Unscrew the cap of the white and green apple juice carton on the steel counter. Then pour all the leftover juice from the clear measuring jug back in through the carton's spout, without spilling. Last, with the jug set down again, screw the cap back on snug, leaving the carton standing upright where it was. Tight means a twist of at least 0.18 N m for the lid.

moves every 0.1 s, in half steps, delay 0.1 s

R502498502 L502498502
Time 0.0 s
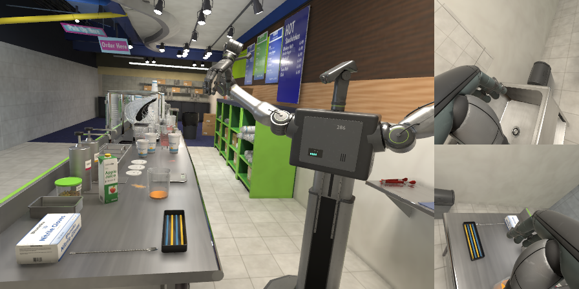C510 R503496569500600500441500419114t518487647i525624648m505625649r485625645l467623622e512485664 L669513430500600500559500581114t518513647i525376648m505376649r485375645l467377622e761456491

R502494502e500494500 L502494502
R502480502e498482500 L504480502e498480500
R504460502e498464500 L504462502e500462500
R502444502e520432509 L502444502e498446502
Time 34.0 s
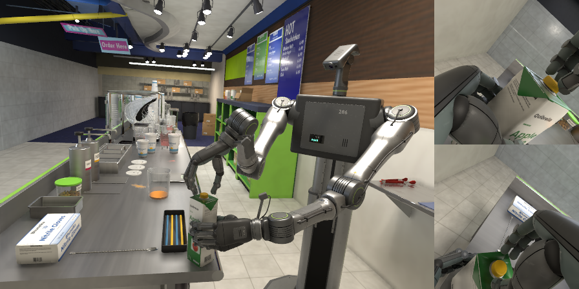C510 R493574453500600500401500485041t518526648i525585649m504585649r485587645l467589630e540570524 L494602452432524569571500570061t518483648i525404649m504403649r485403644l467394630e621577478

hold
R504496502
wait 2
R504502502t500502500i500499500r500498500l500498500
R504508502t500506499i500497500m500499500
R505514503t500501500i500499500
R505514503i500499500
Rm500499500
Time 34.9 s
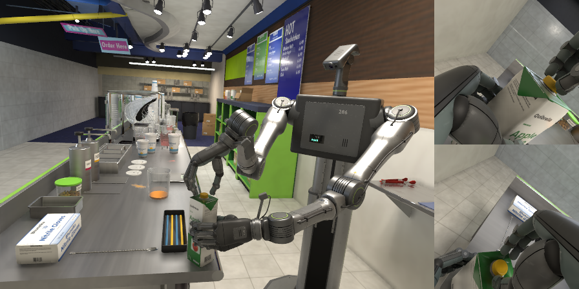C510 R493575453500600500401500485036t518530648i525583649m504585649r485585645l467587630e541571524 L494602452432524569571500570061t518483648i525404649m504403649r485403644l467394630e621577478

R504502502
hold
Rt500502500i500498500m500499500r500498500l501498500
Rt500505500i500495500m500495500r500494500l501495500
Ri500495500l500495500
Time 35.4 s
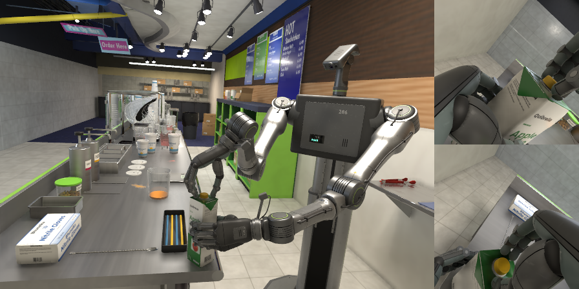C510 R493577453500600500401500485037t518528648i525583649m505583649r485584645l467587630e541572524 L494602452432524569571500570061t518483648i525404649m504403649r485403644l467394630e621577478

Rt500505500i500495500m500495500r500494500l500495500
Rt500504500i500495500m500495500r500494500l500495500
Rt500504500i500495500m500495500r500494500l500495500
Rt500504500i500497500m500495500r500494500l500495500
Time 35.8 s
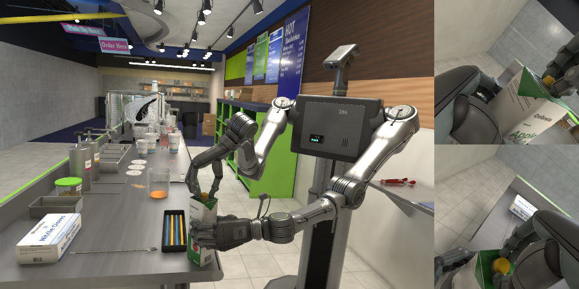C510 R493577453500600500401500485025t518534648i525577649m505577649r485577645l467581630e541572524 L494602452432524569571500570061t518483648i525404649m504403649r485403644l467394630e621577478

Rt500499500i500500499m500495500r500494500l500495500
Rm500495500r500494500l500495500
Rm500495500r500494500l500495500
Rt500509498i500495499m500499499r500499500
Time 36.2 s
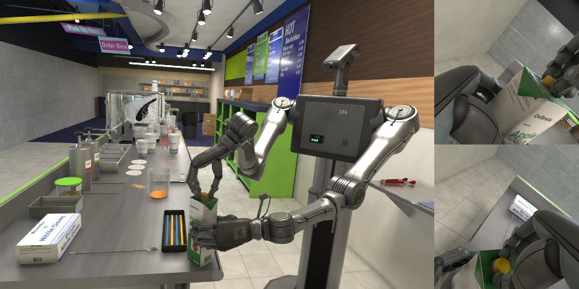C510 R493576453500600500401500485023t518534648i525577649m504572649r485569645l467574630e541571524 L494602452432524569571500570061t518483648i525404649m504403649r485403644l467394630e621577478

Rt501519495i500490498m501497498
R504498500498498499500i500491498
R504498502500484500500t502519495i499490498m500495498 Lt501467493i499520497m501511498
R502498501500466500500t503521493i499488496m500494497
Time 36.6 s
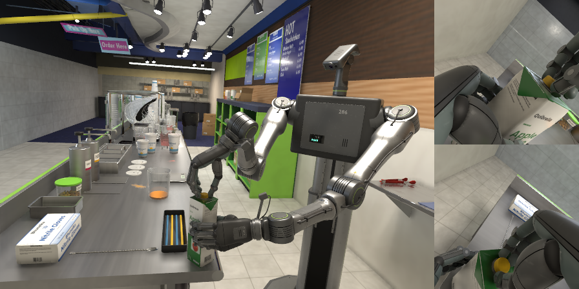C510 R493577453500600500401500485019t518537648i525575649m505572649r485568645l467571630e541572524 L494602452432524569571500570061t518483648i525404649m504403649r485403644l467394630e621577478

R502498501500448500500t503522493i499487496
R502496501500438500500t502525491i499485495m501493497
R504496502500426500500t501528489i499483494
R502496501498418499500t500531488i499481494m501493497
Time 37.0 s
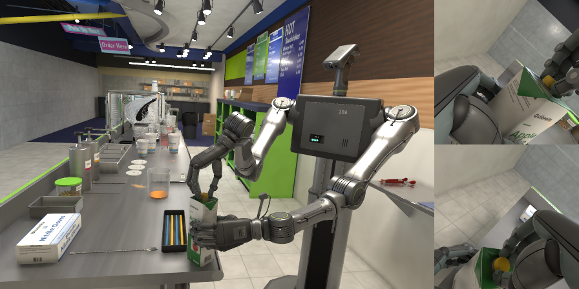C510 R493577453500600500407500462017t521538648i525576649m504570648r485568645l467571630e538574528 L494602452432524569571500570061t518483648i524404649m505403649r485403644l467394630e621577478

R503496499498404499500t498530488i500481493
R503496499498392499500t495529489i500479493
R504496500498384499500t492529488
R504496502498380499500t490528489i500478492m500497499
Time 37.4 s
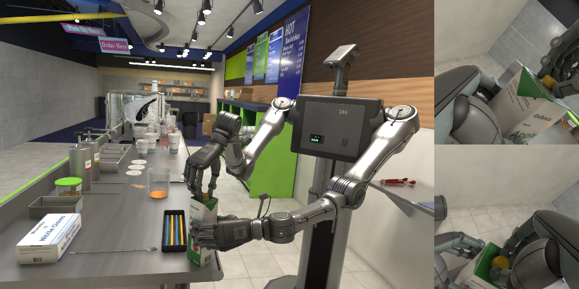C510 R493577453500600501437500422015t527540647i524577650m505568647r485568645l467571630e529575536 L494602451431524568571500571061t518483648i524404649m505403649r485403644l467394630e621578478

R504496502499378497500t488527489 L504496506
R504496500499378497500
R504496500499382497500t487526489i499477492
R504496500497388496500t495527489i498479492m502492496
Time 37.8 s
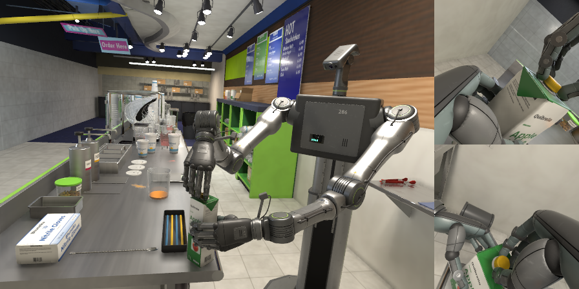C510 R493576453499600502500502400016t520540647i526577650m504571649r485568645l467571630e517569542 L494602451431524568570500571061t518483648i524404649m505404649r485404644l467394630e621578478

R503496499497394496500t502527489i498481493m502490495
R503496499499400497500
R504496500499408497500t507528490i498483494m501489496
R506494501500424500500
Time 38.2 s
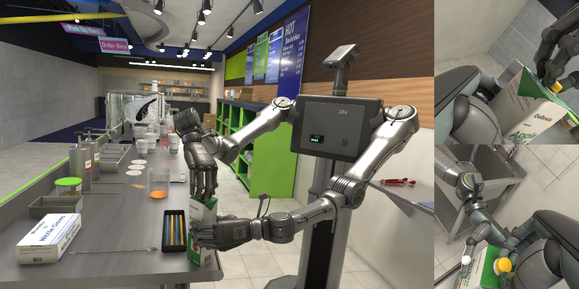C510 R492577453500600500557501418017t512539647i526574649m505573649r485568645l467571630e512556538 L493602451432524569571500571061t518483648i524404649m505404649r485404644l467394630e620577478

R506496501500436500500t507529489
R506496501500446500500
R504496500500450500500
R505496503500458500500t506529489i498482493
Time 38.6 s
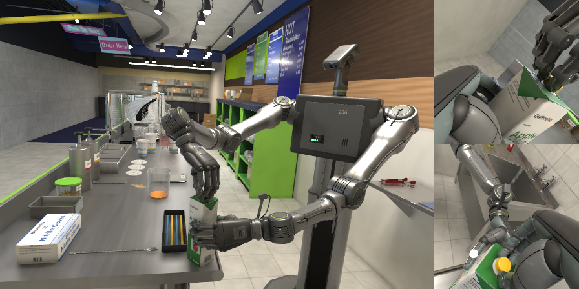C510 R492576453500600500585500447017t514539647i526575649m505572649r485568645l467571630e513542530 L494602452432524569571500570061t518483648i524404649m505404649r485404644l467394630e621577478

R507496504
hold
hold
Rt504523493i498484495m500494498
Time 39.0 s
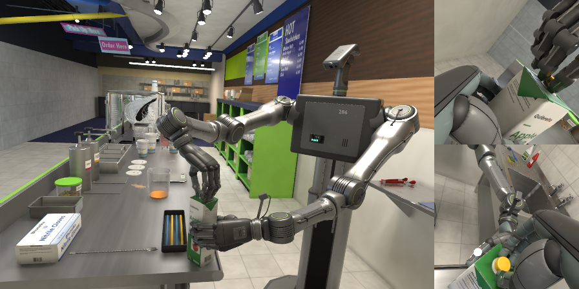C510 R492576452500600500593499463017t516538647i526575649m505571649r485568645l467571630e514532525 L494602451432524569571500570061t518483648i524404649m505404649r485404644l467394630e621577478

Rt504520494i498485495m500495498
Rt503515496i499489497m500496499
Rt500505499i500496499m501499500
Rt499500500i501500500m501500500
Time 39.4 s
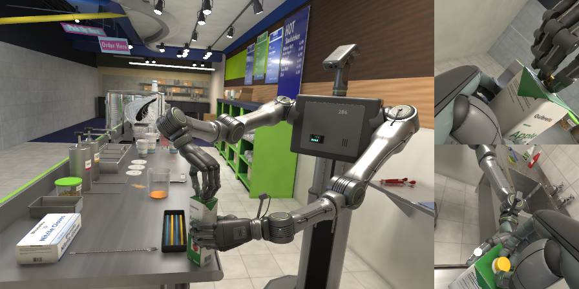C510 R492576452500600500593500464018t517538648i526575649m504571649r485568645l467571630e514532525 L494602452432524569571500570061t518483648i524404649m505404649r485404644l467394630e621577478

Ri500501500m501501500r500501500l500501500
Rt499500499r500502500l500502500
Rt499500499i499501500m500501500
Rt499498499i500503499m500503499r500504500l500504500
